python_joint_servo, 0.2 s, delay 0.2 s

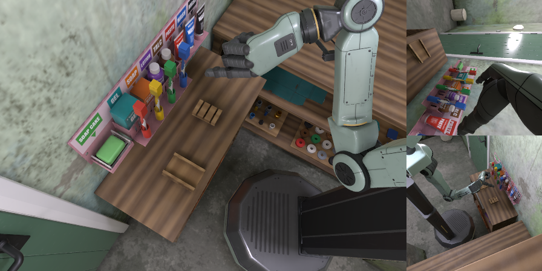R joints 60 4 134 60 -100 -104, 456 -256 1138, 70 -39 -60, 51 86 4, 81, tips 19 -13 147, 19 122 149, 8 52 89, -13 49 80. Torso joints 745. Camera 504 155 1654, -3 -37 -93, -99 -11 7
arm.servo_j([1.043, 0.075, 2.344, 1.045, -1.747, -1.816])
arm.gripper.move(0.081)
arm.move_thumb(0.019, -0.013, 0.147)
arm.move_index(0.019, 0.122, 0.149)
arm.move_middle(0.008, 0.052, 0.089)
arm.move_ring(-0.013, 0.049, 0.080)
torso.move(0.745)

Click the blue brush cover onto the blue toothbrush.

finish()
